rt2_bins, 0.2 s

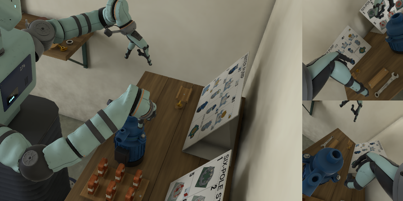R 583 -41 222, 0 0 -100, 33 94 0, 11, tips 14 23 91, 14 56 92, 5 36 62. L 482 236 268, 0 0 -100, -99 14 0, 60, tips 13 11 103, 12 -89 104, 5 -36 62. Base. Camera 702 -716 938, -12 74 -67, 97 23 8

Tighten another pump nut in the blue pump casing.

0 129 127 116 129 129 132 220 128 128 128 128 128 128 128 128 128 128 128 128 128 128 128 65 128 128 128 128 128 128 128 128 128 128 128 128
